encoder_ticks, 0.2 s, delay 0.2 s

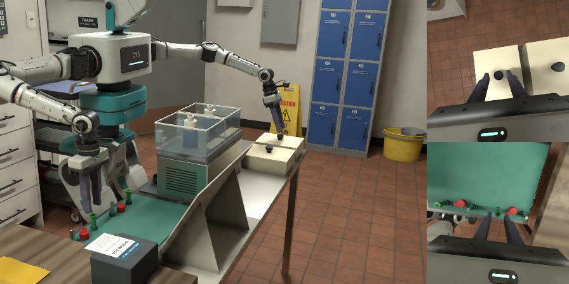R joints 85 101 -108 115 81 -69 17, 285 -491 86, 0 0 -100, -1 -100 0, 36. L joints 88 51 -109 55 101 -53 1, 635 481 118, 34 -1 -94, -2 -100 0, 50. Torso joints 361. Base. Camera 1041 -1440 687, -34 88 -32, 93 37 3
3018,3194,815,3356,2968,1267,2237,36,3054,2632,803,2669,3199,1450,2056,50,361,0,0,2048

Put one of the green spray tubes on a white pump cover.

3015,3192,813,3356,2963,1273,2241,36,3054,2632,803,2669,3200,1450,2056,50,361,0,0,2048
